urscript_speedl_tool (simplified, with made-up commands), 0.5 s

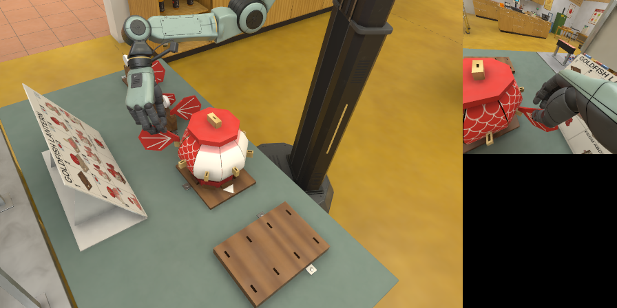R -167 638 701, 30 95 -8, -16 -3 -99, 13, tips 19 40 149, 31 73 150, 8 73 150, -13 48 78. Base. Camera 1584, 4 73 68, 100 -6 0

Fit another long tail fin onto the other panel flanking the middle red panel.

speedl(in_tool([0.027, -0.043, -0.081, -0.22, -0.10, 0.70]), a=5)
rq_move(225)
set_thumb([0.000, 0.000, 0.000])
set_index([0.000, 0.000, 0.000])
set_middle([0.000, -0.003, 0.000])
set_ring([0.000, 0.000, 0.000])
set_base([0.000, 0.000, 0.000])
